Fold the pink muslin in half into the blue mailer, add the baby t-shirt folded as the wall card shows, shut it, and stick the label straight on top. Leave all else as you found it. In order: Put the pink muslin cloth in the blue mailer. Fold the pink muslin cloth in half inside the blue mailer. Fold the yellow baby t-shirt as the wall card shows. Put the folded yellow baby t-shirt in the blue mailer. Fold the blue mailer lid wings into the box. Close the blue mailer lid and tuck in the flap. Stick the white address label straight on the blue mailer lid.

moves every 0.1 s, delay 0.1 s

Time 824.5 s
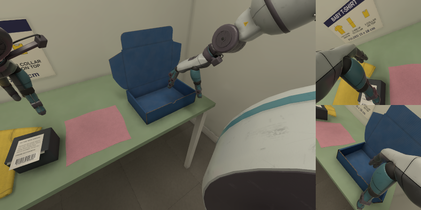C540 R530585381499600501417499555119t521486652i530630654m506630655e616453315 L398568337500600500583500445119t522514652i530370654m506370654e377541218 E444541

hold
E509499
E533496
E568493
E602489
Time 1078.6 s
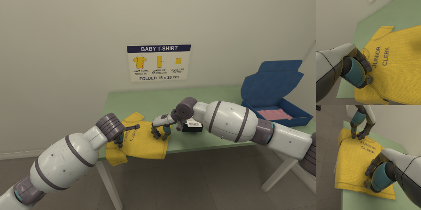C534 R505643382500600500409500542014t522542653i530577655m506575654e622582310 L450643371500600500543500410014t522460653i530426655m506426654e381617268 E495535

Re503477507
R499501500e502479507
Re501479507
Re501480506
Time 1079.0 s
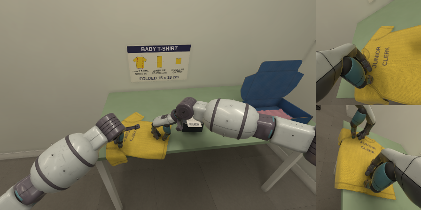C534 R505643382500600500409500542014t522542653i530577655m506575654e623575312 L450643371500600500543500410014t522460653i530426655m506426654e381617268 E495535

R500496500500501501500t500493501i500507501m500507501 L500496500500501500500t500507501i500493501m500494501
R500489499501502502500t500478502i500521502m500522502 L500489499502501500500t499521502i500478502m500478502
R501480497501504503500t500466501i500527501m500528501 L500480497503502501500t500532501i500473501m500472501
R502474496502505504500t500470499i500526499m500528499 L500475495504503502500t500529499i500472499m500471499
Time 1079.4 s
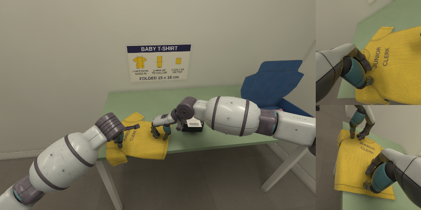C535 R505641382498600501410498543041t522529655i530590656m506589656e626569312 L450640371500600502542502409040t521472654i530412656m506412656e380616268 E495535

R502478494504506506500i500516498 L500479493507503503500i500482498
R501488492506507507500 L501488492509503503500t500507499m500491499
R502495490507508508500 L501495491510503503500e487498487
R502496489507508509500 L501497490510504503500
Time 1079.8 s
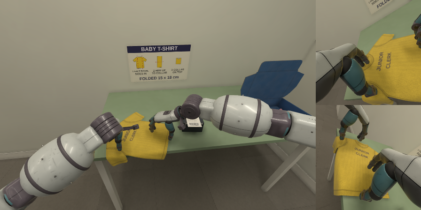C534 R505633380490599508415487551086t521505653i530611654m505611654e633569306 L450632368496599512538513408086t521495653i530389655m506389655e376615265 E495535

R502496488508507509500 L501497488511504503500i500499500
R502496487508507509500 L501497488511503503500
R502498486508508508500 L501498487511503503500
R501499485508508508500 L501499487511503503500
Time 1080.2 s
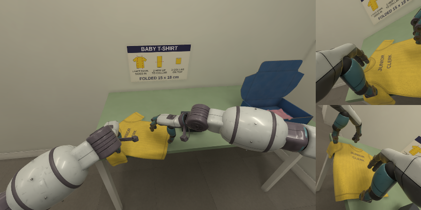C534 R506631375479596520424471558087t521504653i530611654m505611654e640577297 L450631364492596528532529410087t521496653i530388655m506389655e371615257 E495535

R501499485508508508500 L501500487511503503500
R502499485508507509500 L500500487511503503500
R502500484509507509500 L500501486510503503500
R502501484509508508500 L501500486511503503500e489498481
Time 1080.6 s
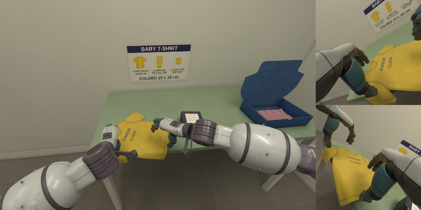C534 R506630369471590533435456562087t521504653i530611654m505611654e644589285 L450630359489590543527544414087t521496653i530388655m506389655e367616248 E495535

R501501484508508508500 L501500486511503504500
R501501485508508508500 L501501486511504504500
R501502484509508508500e497538465 L501502486511504503500
R501502484509509508500 L501501486511503503500
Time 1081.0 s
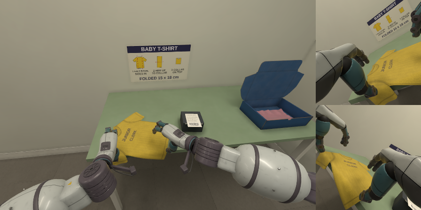C534 R506630364466582545446444563087t521504653i530611654m505611654e644600275 L450630355487582555521557420087t521496653i530388655m506389655e364616243 E495535

R501502485509509508500 L500501487511503503500
R501502486509508508500 L500502487511503503500
R500504486510508506500 L500504487511503502500
R500506485511508505500 L500504487512503502500e494498481
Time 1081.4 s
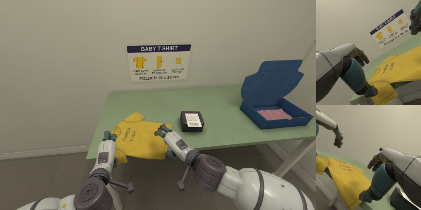C534 R507629357462570560462429559087t521504653i530611654m505611654e639619254 L451629349487570570514571431087t521496653i530388655m506389655e361616232 E495535

R501508484511508504500 L500506486512504501500e494497482
R501509484511508504500 L500508485512504501500e495499481
R500511484512508505500e465540442 L500510484511503501500e497501481
R500512484512509505500e458538438 L501511484511503501500e498501483
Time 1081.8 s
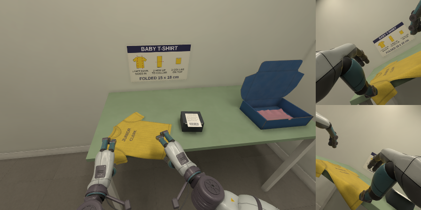C534 R507631351464557574474418551087t521504653i530611654m505611654e629635233 L451631344489557581509582444087t521496653i530388655m506389655e359615224 E495535

R500514484511509504500e453536436 L500512486512503501500
R500515485511508504500e452530441 L500513487512504501500
R500517488511508504500e464519459 L500514488512504501500
R499517490511508504500e478510479 L500514491512503502500
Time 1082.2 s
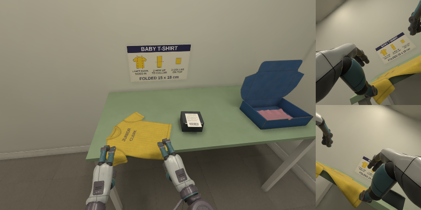C534 R508635345470542585484409539087t521504653i530611654m505611654e613647211 L451635338493542590505591458087t521496653i530388655m506389655e359616219 E495535

R498517493511508504500e487506495 L500517493512503502500
R498517495511508504500 L500517496512503501500
R498517498512506504500 L499519498512503500500
R498520499513504503500 L500522499512502500500
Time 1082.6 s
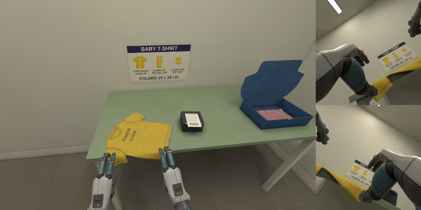C534 R507641343478526594494404526087t521504653i530611654m505611654e609649211 L451641335496526597501597474087t521496653i530388655m506389655e361619217 E495535

R498522500513502502500 L500524500512501501500
R499522500511502502500 L500525500512501500500
R499519500509501502500 L500521500509500500500
R499515500506501501500 L500516500506500500500
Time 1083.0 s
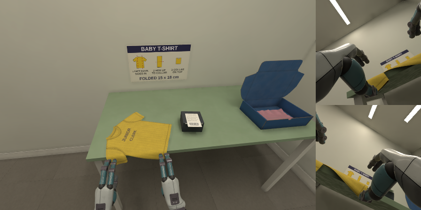C534 R507649342480508598498400508087t521504653i530611654m505611654e607650218 L451650335498508600501600492087t521496653i530388655m506389655e368626219 E495535

R499508501503501500500 L500509500504500500500
R500503500501501500500
hold
hold
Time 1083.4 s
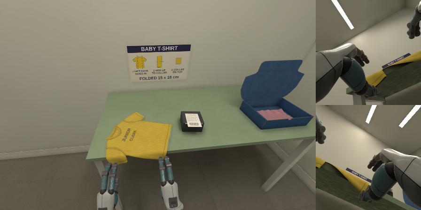C534 R507652342481503598499400503087t521504653i530611654m505611654e605650219 L451654335498503600501600497087t521496653i530388655m506389655e370628220 E495535

R499501503 L499501503
R499502507 L499502506
R498503511 L498503510
R498504514500499500500 L498503513
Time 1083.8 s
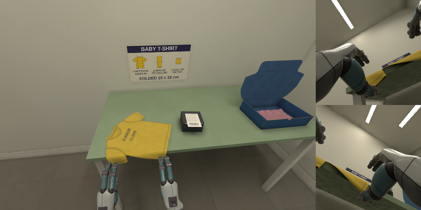C534 R506652344481504598499400504087t521504653i530611654m505611654e605651221 L451654336498503600501600497087t521496653i530388655m506389655e370628220 E495535

R497504516 L497503516499500501500
R497503517 L498502518
R497501518e491503510 L497502519e503500512
R497501518 L496501519e503500513
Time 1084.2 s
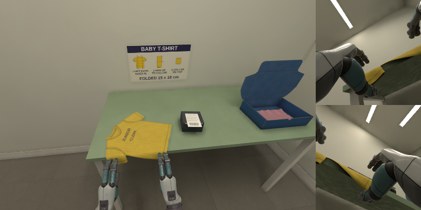C534 R505654351480503598499400503087t521504653i530611654m505611654e602652227 L450655344498504600500600496087t521496653i530388655m506389655e372629225 E495535

R497500518 L496500519e503500512
R498500518 L497500518
R498500515 L498499516
R499498513 L498498513
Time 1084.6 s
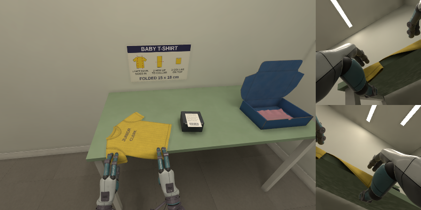C534 R504654357480503598499400503087t521504653i530611654m505611654e599652230 L448655351498504600500600496087t521496653i530388655m506389655e372629228 E495535

R499496509 L499496509
R499495505 L499494505
R499496502 L500495502
hold
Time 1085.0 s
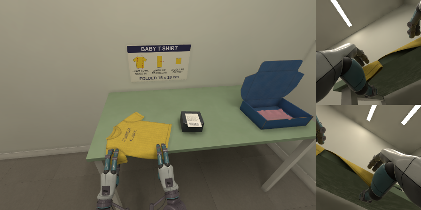C534 R503652362480504598499400504087t521504653i530611654m505611654e598652233 L448654355498504600500600496087t521496653i530388655m506389655e373628230 E495535

hold
hold
R500499499t500506500i500496500m500496500 L500499499t500496500i500503500m500503500
R501498498t500509500i500492500m500493500 L500499498501500500500t500493500i500507500m500507500
R501498496t500512500i500489500m500490500 L500498496t500490500i500510500m500510500
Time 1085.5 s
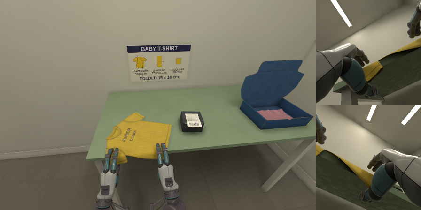C534 R503652362480504598499400504082t522507653i530609654m506609654e598652233 L448653355498504600500600496084t521494653i530390655m506390655e372628230 E495535

R501498495t500511500i500489500m500489500 L500497495t500489500i500511500m500511500
R501498493t500504500i500495500m500495500 L500497493t500498500i500501500m500501500
R502498492t500503500i500496500m500495500 L501497492t500489499i500507499m500503499
R502498492t499500500m500499500 L501498492t500501500i500502500m500503500
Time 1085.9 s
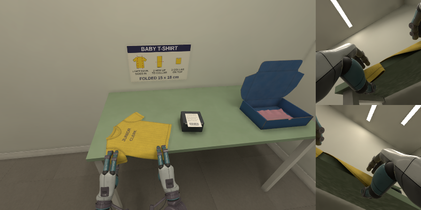C534 R504651359480504598499400504060t522518653i530598654m506599654e600652231 L448652352498504600500600496064t521484653i530400654m506399654e372628229 E495535

R502497492t500510499i500492499m500496499 L500497492t500497500i500504500m500505500
R502497492t500501500i500499500m500499500 L499497492t500494500i500504500m500502500
R502497493t501506500i500496500m500497500 L500496492t501482498i500511499m500504499
R502496494t500497501i500503501m500500501 L500495493t500501500i500501500m500501500
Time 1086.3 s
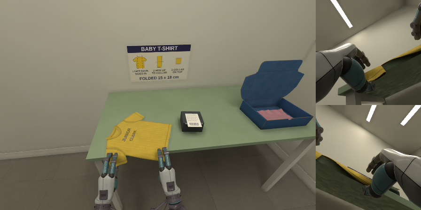C534 R505650356480504598499400504052t521522653i530594654m506596654e602651229 L448651349498504600500600496049t522474653i530407654m506404654e370627226 E495535

R501495494 L500495494t500506500i500497500
R501495494m500501500 L499494495
R501495495t500498500 L499494495
R501494497 L499494496
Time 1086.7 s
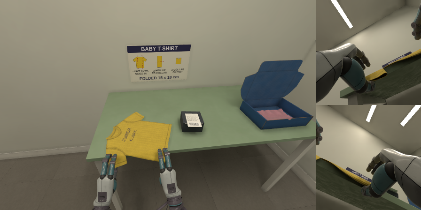C534 R506648353480504598499400504055t521520654i530596655m506596654e603651227 L448648346498504600500600496055t522480653i530404654m506404654e368626225 E495535

R501494498 L499495497
R501496499 L499495498
R501497499 L499496498
R500498499
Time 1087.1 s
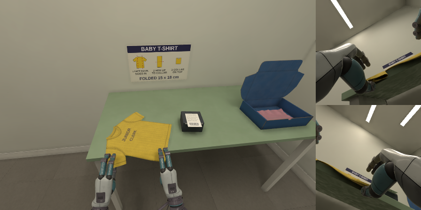C534 R506646353480504598499400504056t521520653i530596655m506596654e604651226 L447646345498504600500600496056t522480653i530404654m506404654e367625224 E495535

hold
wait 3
Rt500504500i500496500m500497500 Lt500496500i500503500m500503500
Rt500506500i500494500m500495500 Lt500495500i500504500m500505500
Ri500494500
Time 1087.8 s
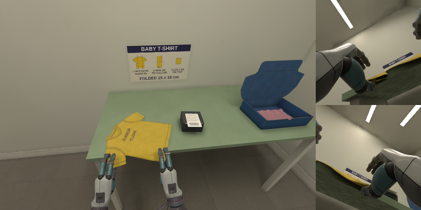C534 R506646352480504598499400504052t521521654i530594655m506594654e604651226 L447646345498503600500600497053t522479653i530406654m506406654e367625224 E495535

Rt500505500i500494500m500495500 Lt500496500i500504500m500505500
Rt500505500i500494500m500495500 Li500504500m500505500
Ri500494500m500495500 Lt500497500m500505500
Rt500505500i500494500m500495500 Lt500497500i500504500m500505500
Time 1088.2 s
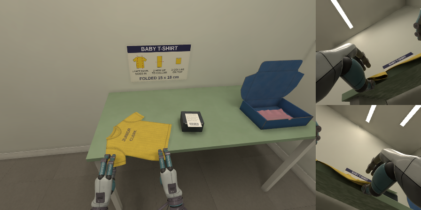C534 R506646352480504598499400504039t521528654i530586655m506588654e604651226 L447646345498503600500600497042t522474653i530411654m506412654e367625224 E495535

Rt500505500i500494500m500495500 Lt500497500m500505500
Rt500505500i500494500m500495500 Lt500497500i500503500m500505500
Rt500505500i500494500m500495500 Lt499497500i500503500m500505500
Rt500505500i500494500m500495500 Lt499497500i500503500m500505500
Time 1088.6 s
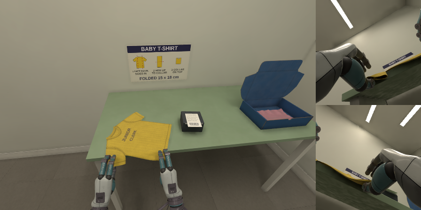C534 R506646352480504598499400504027t522533654i530578655m506582654e604651226 L447646345498503600500600497034t522471653i530415654m506419654e367625224 E495535

Rt500506499i500493499m500495500 Lt500496500i500503500m500505500
Rt500506499i500493499m500495500 Lt500496500i500503500m500505500
Rt500505500i500494500m500495500 Lt500496500i500503500m500505500
Ri500496500m500495500 Lt500496500i500503500m500505500
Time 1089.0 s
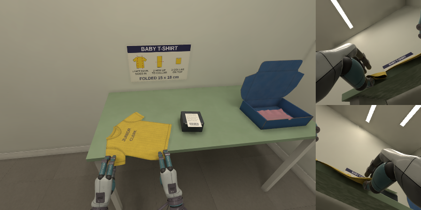C534 R506646352480504598499400504013t522540653i530570654m506575654e604651226 L447646345498503600500600497025t521467653i530418654m506425654e367625224 E495535

Rt500504500i500495500m500495500 Lt500496500i500503500m500505500
Rt499505500i500495500m500495500 Lt500496500i500503500m500505500
Rt499505500i500495500m500495500 Lt500496500i500503500m500505500
Rt500505500i500495499m500495500 Lt500496500i500504500m500505500
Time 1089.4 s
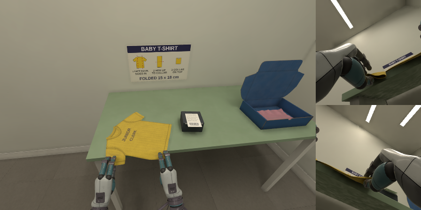C534 R506646352480504598499400504002t521545653i530565655m506569655e604651226 L447646345498503600500600497015t522462653i530422654m506431655e367625224 E495535

Rt500506500m500495500 Lt500496500m500505500
Rt500507499m500495500 Lt500496500i500504500m500505500
Rt500504499i500497499m500499500 Lt500496500i500504500m500505500
Rt502515495i499488496m500496498 Lt500496500i500504500
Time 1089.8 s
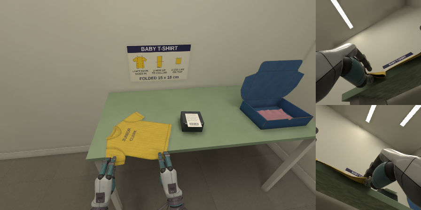C534 R506646352480504598499400504000t521546654i530565655m506564655e604651226 L447646345498503600500600497007t522458653i530426654m506436655e367625224 E495535

Rt503526490i499481493m501493496 Lt500496500i500504500
Rt504534485i499476489m501490494 Lt499495500i500504500
Rm501491495 Lt499495500i500504500
Rt505533486 Lt499495500i500504500
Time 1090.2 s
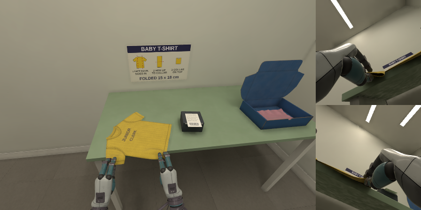C534 R506646352480504598499400504000t520548654i530563655m506563654e604651226 L447646345498503600500600497000t522454654i530431654m506439655e367625224 E495535

Lt500494499i500505500
Lt500493499i500505500
Lt500497499i500506499
Lt500490497i500506498m500504498
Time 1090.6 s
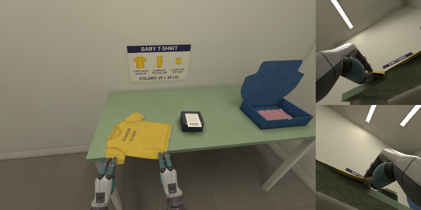C534 R506646352480504598499400504000t520548653i529564655m506563654e604651226 L447646345498503600500600497000t522453654i530434656m506438656e367625224 E495535

Lt502478492i499513494m501507496
Lt503467487i498520491m501511494
Lt504465485i498522490m501511494
hold
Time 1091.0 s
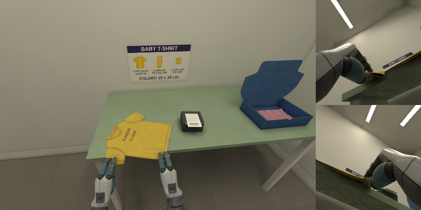C534 R506646352480504598499400504000t520548653i529564655m506563654e604651226 L447646345498503600500600497000t520451654i525434655m505439655e367625224 E495535

Lt505466485
R500501500 L500501499500500499500
Li494520491
R500501499 Li494519491
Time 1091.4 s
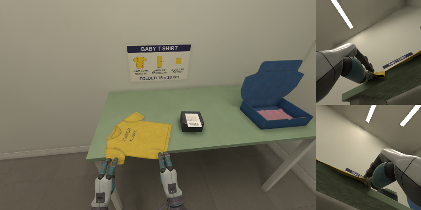C534 R506646352480504598499400504000t520548653i529564655m506563654e604651226 L447646345498504600501600496000t523450654i535436655m505441654e367625224 E495535

L500500500
R501501499 Li496520491
L500501499
Li500521490
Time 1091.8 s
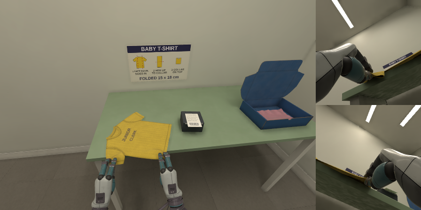C534 R506646352480504598499400504000t520548653i529564655m506563654e604651226 L447646345498503600501600497000t518450653i526434655m505439655e367625224 E495535

R500501500 Lt507468486
hold
Li502523490
hold
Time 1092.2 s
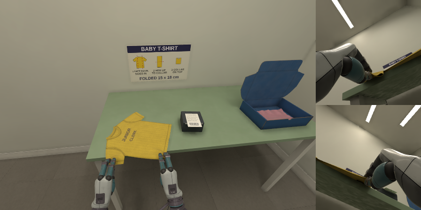C534 R506646352480504598499400504000t520548653i529564655m506563654e604651226 L447646344498504600501600497000t519450653i527433655m505439655e367625224 E495535

hold
hold
hold
hold
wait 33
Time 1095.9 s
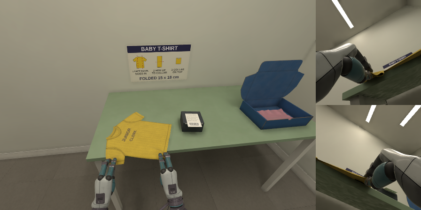C534 R506646352480504598499400504000t519549653i529564655m506563654e604651226 L447646344498504600501600497000t521449653i530434655m505439655e367625224 E495535

hold
hold
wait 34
R500496500 L500495500499499500500
R500492500498500501500e498501494 L500489500498499501500
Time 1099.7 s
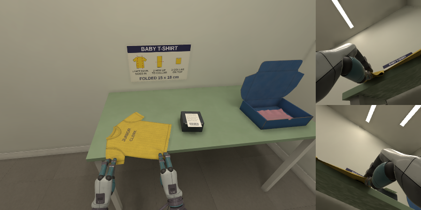C534 R506646352480504598499400504000t519549653i529563655m506563654e604651226 L447646344498504600501600496000t521449653i530434655m505439655e367625224 E495535

R500486499497500501500 L500483499497499501500
R500483499496499501500 L500479499496499501500e489488499
R501479500495499502500 L500474499495499501500e487486499
R501477500494498502500 L500471501495499502500e487486499
